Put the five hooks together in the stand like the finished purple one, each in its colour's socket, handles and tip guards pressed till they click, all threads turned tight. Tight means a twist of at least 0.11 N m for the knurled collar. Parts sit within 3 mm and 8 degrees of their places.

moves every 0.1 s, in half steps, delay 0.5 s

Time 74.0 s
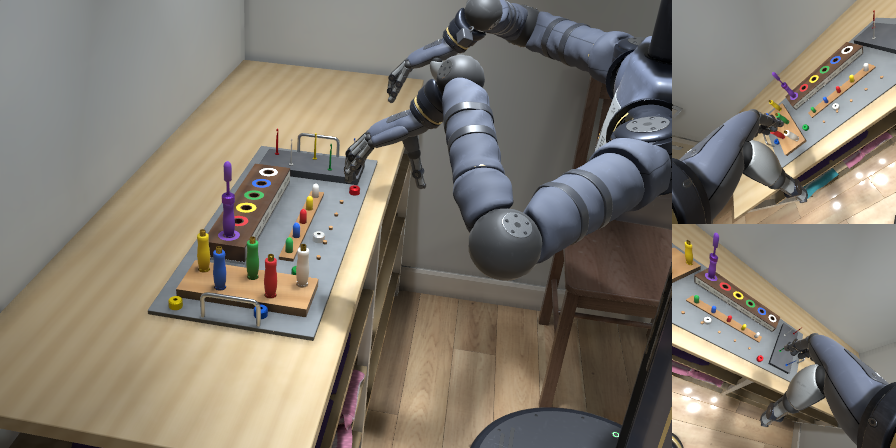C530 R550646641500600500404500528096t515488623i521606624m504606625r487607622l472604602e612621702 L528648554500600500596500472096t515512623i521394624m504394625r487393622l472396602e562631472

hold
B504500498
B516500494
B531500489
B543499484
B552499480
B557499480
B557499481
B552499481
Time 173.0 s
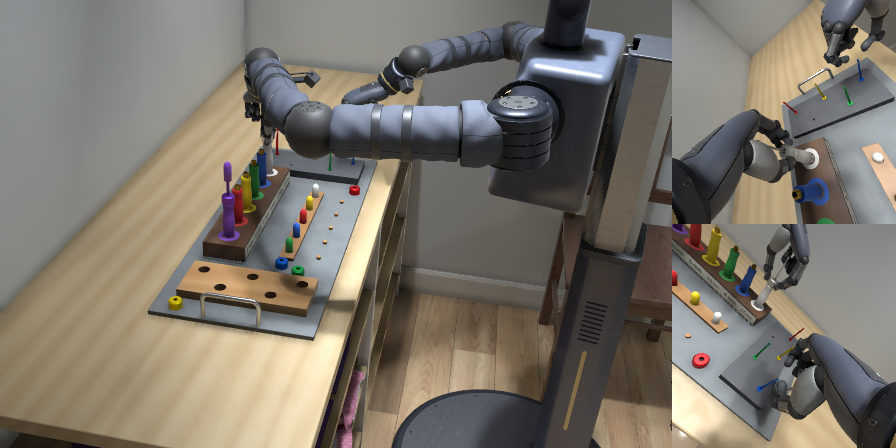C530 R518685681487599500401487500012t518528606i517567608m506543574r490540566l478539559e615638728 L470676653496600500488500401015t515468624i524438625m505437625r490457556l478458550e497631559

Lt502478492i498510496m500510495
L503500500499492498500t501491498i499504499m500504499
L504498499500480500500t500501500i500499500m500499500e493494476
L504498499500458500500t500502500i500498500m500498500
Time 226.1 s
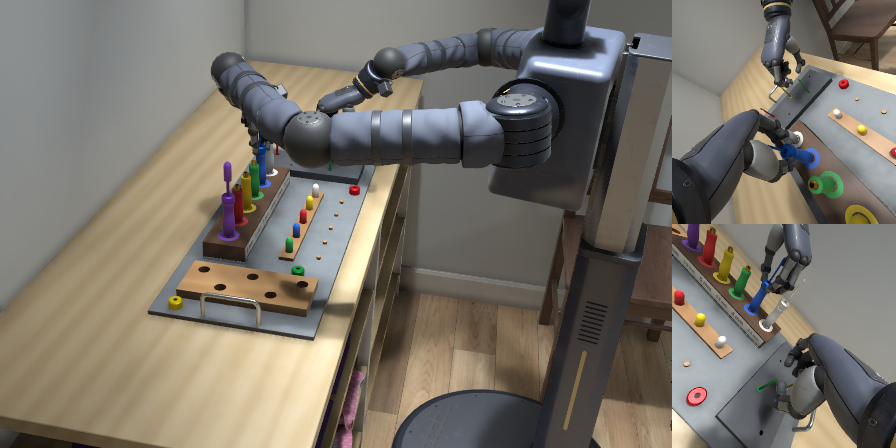C530 R504685672487599499401487490012t518527606i517566608m507543574r490540566l479540559e599641724 L467675639497600502436500424016t514469624i524437626m506438625r490457556l478459551e497631557

hold
Lt502488497i498508498m500504499
L500498500500492500500t501495499i499503499m500502500
L500498497500482500500t499500500i500499500m500499500
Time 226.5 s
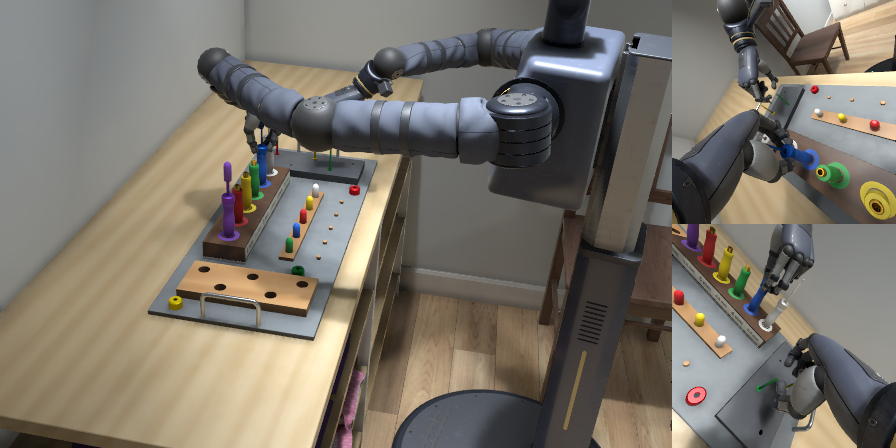C530 R504685672487599499401487490012t518527606i517566608m507543574r490540566l479540559e599641724 L468675639498600503426500432016t513469624i524437626m506437625r490457556l478459551e498630565

L502498496500454500500t500501500i500498500m500498500
L503500498498422501500t500503500i500497500m500497500
L506500498500410500500i500497500m500497500
L504498499502412499500
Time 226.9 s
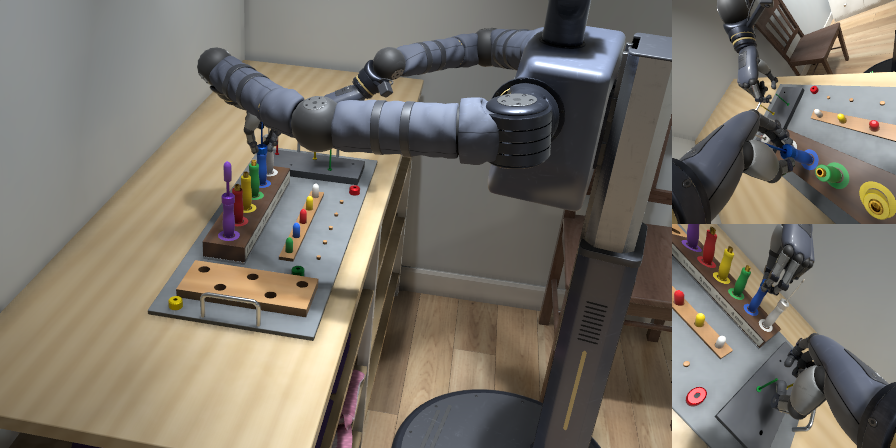C530 R504685672487599499401487490012t518527606i517566608m507543574r490540566l479540559e599641724 L468675639498600503428500431017t514469624i524437626m507437625r490457556l478459551e498630564

L504500502502416499500m500499499
L502500503500418500500
L501500504500418500500
L501498504500418500500t501501500i500499500m500501501r500502503l501502502
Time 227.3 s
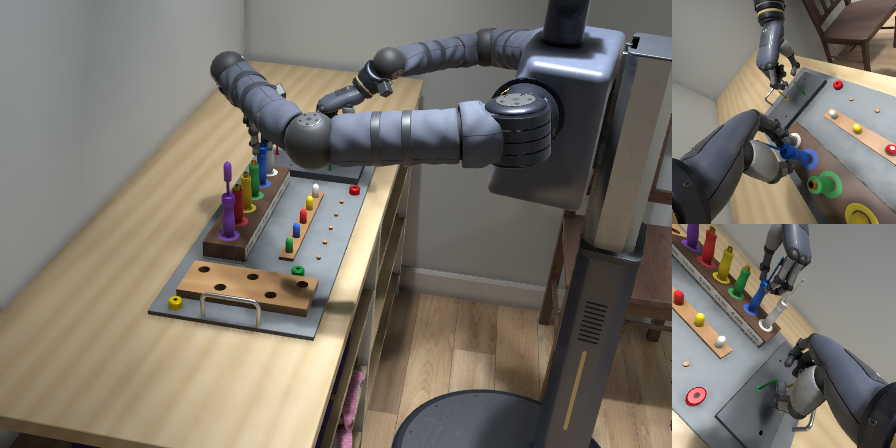C530 R504685672487599499401487490012t518527606i517566608m507543574r490540566l479540559e599641724 L468675639496600500470499405023t513472624i524434626m507433625r490457556l478459551e496633547

L500498503500414500500r500502506l501502505
L498500504500408500500t502501500i499500500r500501504l501502505
L498500504500400500500r500500502
L496498505500392500500r500500502l500500502
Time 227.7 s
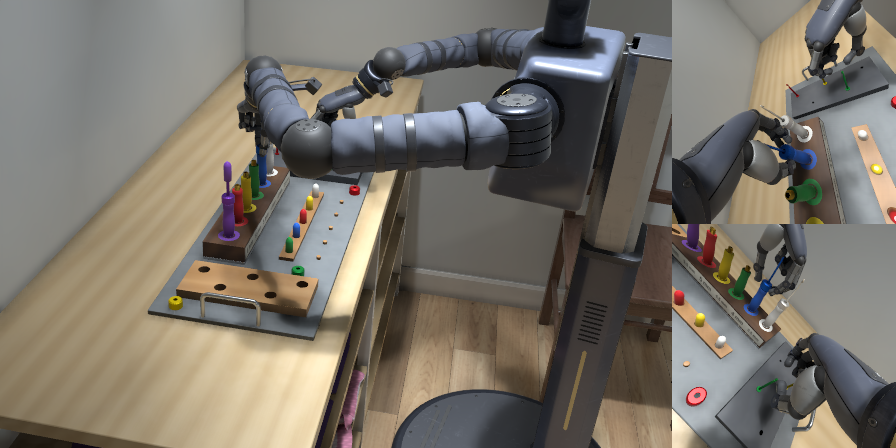C530 R504685672487599499401487490012t518527606i517566608m507543574r490540566l479540559e599641724 L469675639497600498531499405025t513473624i524433626m507432624r490457556l478459551e496630539

L495500503498388501500l500500502
L497500502498386501500r500500502e520502606
L497500502498386501500m500499500r500500502l500500502
L498500501499388498500r500500502e534484606
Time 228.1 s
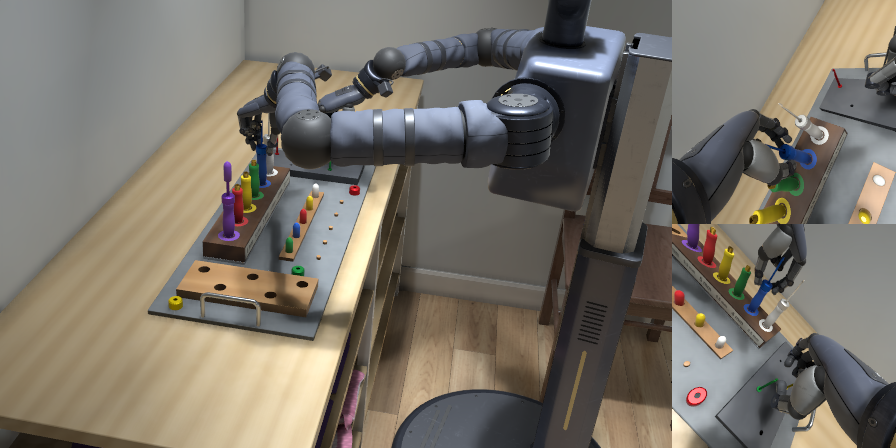C530 R504685672487599499401487490012t518527606i517566608m507543574r490540566l479540559e599641724 L469675640499600497585499447026t515474624i523432626m507433625r490459561l479461556e495628547

L500502497499390498500r500500502e539464602
L501498494498394501500r500500502l501500501e545472601
L504498495498416501500
L503500498500458500500
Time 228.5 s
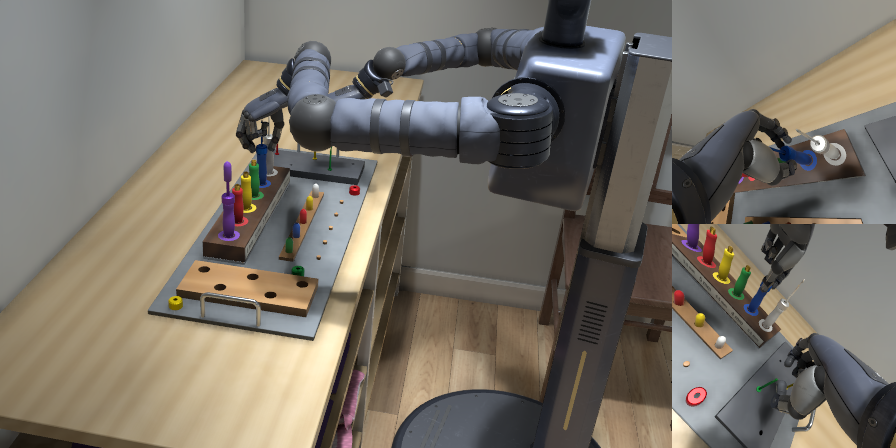C530 R504685672487599499401487490012t518527606i517566608m507543574r490540566l479540559e599641724 L467675640501600497596500529026t515474624i523433626m507433625r490459563l478461558e499629568

hold
hold
hold
Lt500495500i500507500m500505500
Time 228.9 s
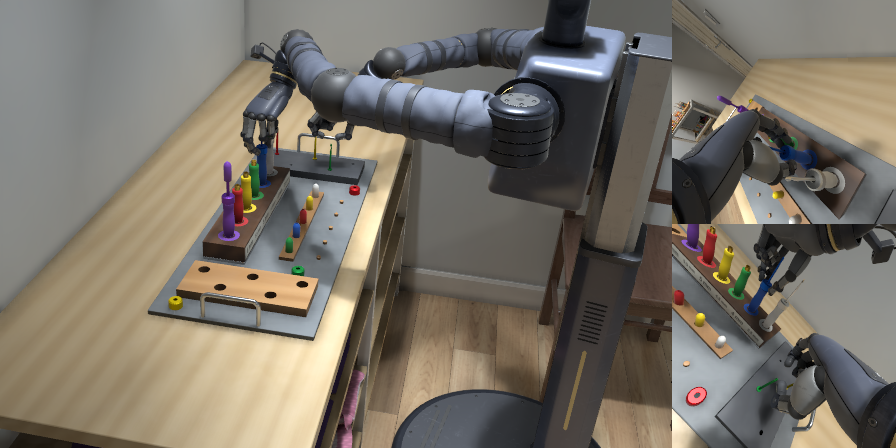C530 R504685672487599499401487490012t518527606i517566608m507543574r490540566l479540559e599641724 L468675640503600498550500587026t515474624i523433626m507432625r490459566l479461559e508624588

L500500500499502498500
L500500500499504498500m500506500
L502500499500506500500t500497499i500504499m500502499
L502500499501506502500t501486496i499509497m499507497r500500498l500500498
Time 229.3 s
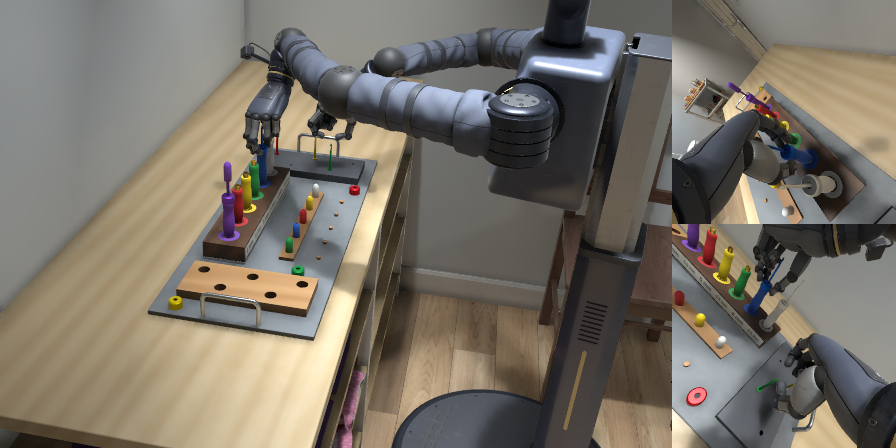C530 R504685672487599499401487490012t518527606i517566608m507543574r490540566l479540559e599641724 L468675640503600499546500589026t515474624i523433626m507432625r490459566l479461560e509625589

L502500499500508500500t502475491i498513495m499511495r500500497l500500497
L503498498500526500500t503471488i498515494m499513494l501500497e482492471
L503498498500562500500t502471488i498515494m499513494r500500497l501499497e465472437
L501498494502592499500r500500497e454466412
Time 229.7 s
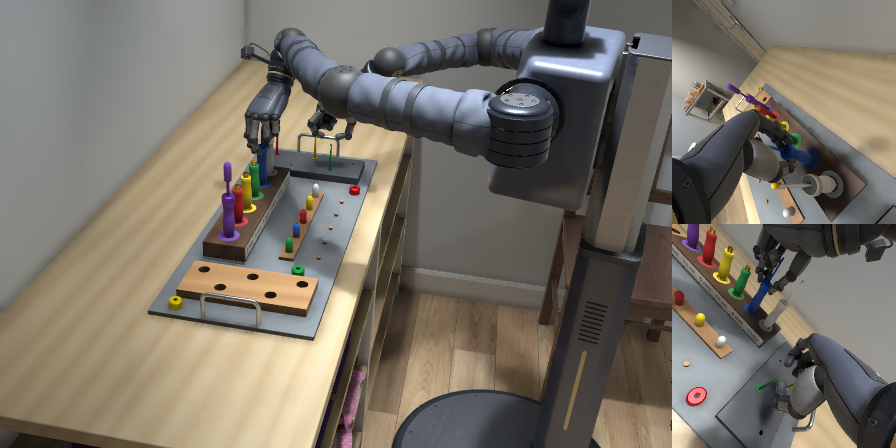C530 R504685672487599499401487490012t518527606i517566608m507543574r490540566l479540559e599641724 L468675640503600498548500588019t515471625i524438626m507437626r490459566l479461560e509625589

L501498494502606499500t502473489l500500498
L499500496500610500500t501474490i497514495r500500497l500500498
L498500497500610500500t501476491i497513495m500512495l500500498
L498500497502612499500t501478492i497512496m501511496r500499497l500499498
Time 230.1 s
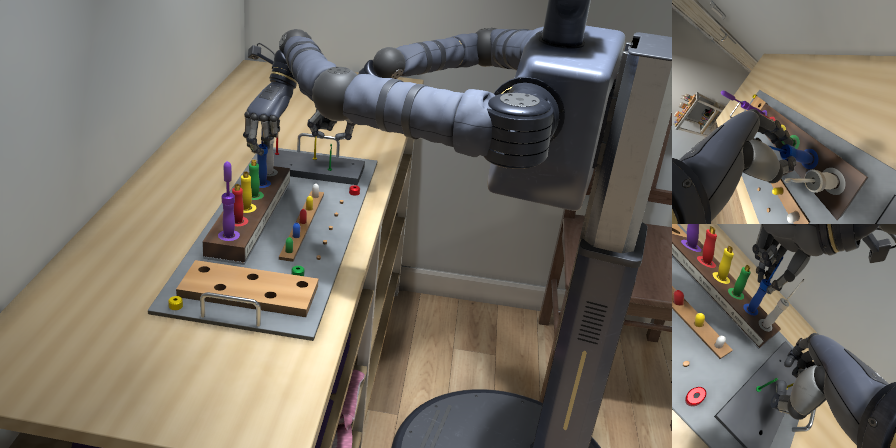C530 R504685672487599498401487490012t518527606i517566608m507543574r490540566l479540559e599641724 L468675640502600497575500566015t516468624i525439625m506438625r490459562l479461556e504622581

Re501500502 L496500498502612499500t500480493i497511496m501510496l500499498e487500403
L496500498500608500500t500481493m500509496
L494500499500596500500t500482494i498510497r499499499l500499499
L496500501502586499500m499508497
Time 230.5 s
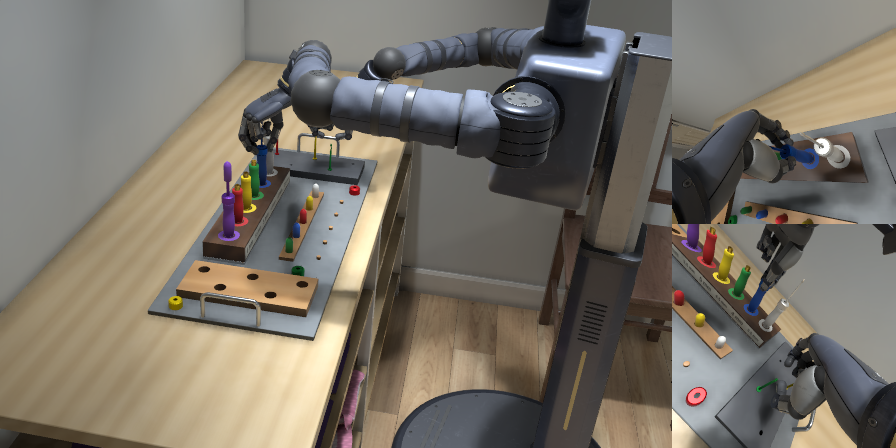C530 R504685672487599498401487490012t518527606i517566608m507543574r490540566l479540559e599641724 L468675639500600496600500500015t516469624i525440625m505438625r490459559l479460554e497619560

L496500501502582499500t500480493i498511496m500509496l500499499
L494500502502580499500r500499499
L494500502502578499500
L496500501502578499500t500478492i498512496
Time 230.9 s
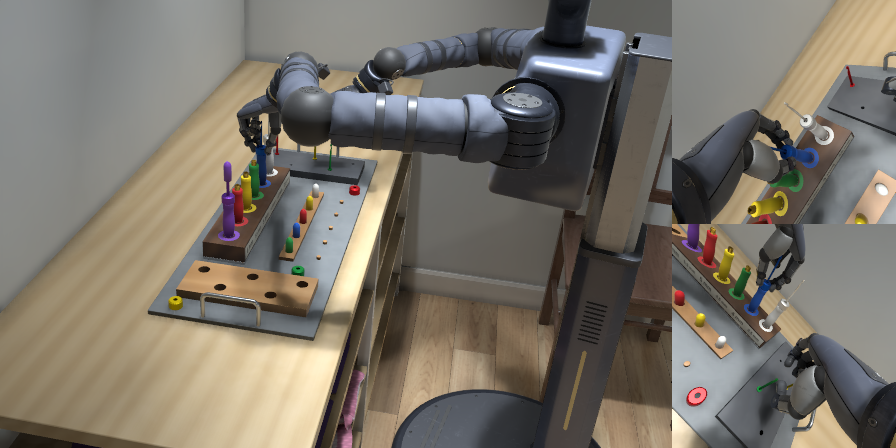C530 R504685672487599499401487490012t518527606i517566608m507543574r490540566l479540559e599641724 L468675639497600496570499428016t516469624i524439625m506438625r490458557l478459552e495620543

L498500501502580499500t499476491m499510496
L501500502502578499500t498475491i498514495e506542553
L503500500502552499500t496476491m500509496
L503500500500522500500t494477491
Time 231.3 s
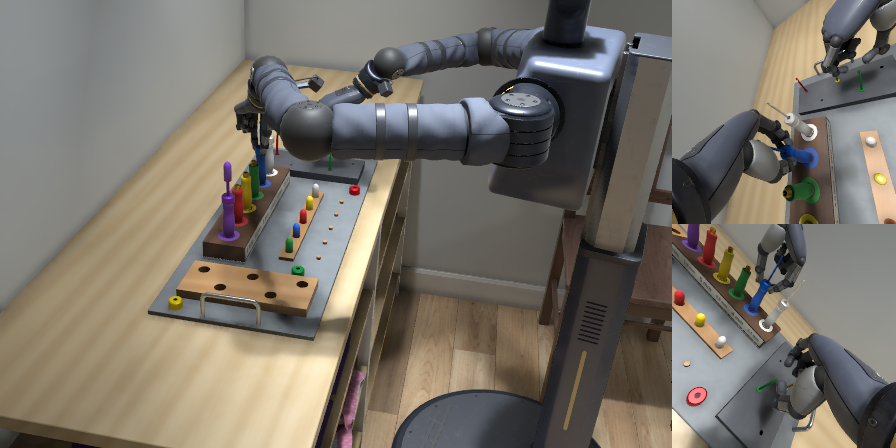C530 R504685672487599499401487490012t518527606i517566608m507543574r490540566l479540559e599641724 L467675639496600498516499401016t517469624i524439625m506438625r490457556l478458551e495624540

hold
Lt492479492m501508496
L502500499500500500500t494484494i497511496m500506497
Lt497494498i499504499m500502499
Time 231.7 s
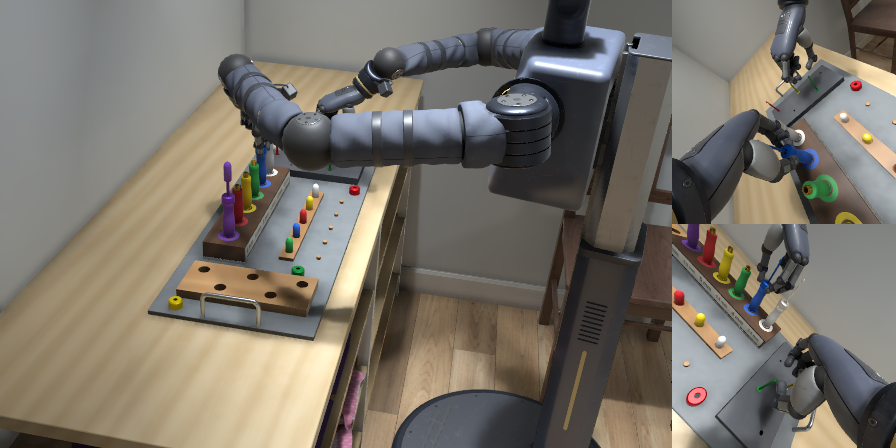C530 R504685672487599499401487490012t518527606i517566608m507543574r490540566l479540559e599641724 L468676639497600501466500406014t520468624i525438626m505439625r490457556l478458551e496632548

L500500500t501500500i500499500m500499500
Lt501502500i500498500m500498500
Lt500503500i500497500m500497500
Lt499503500i500497500m500497500
Li500497500
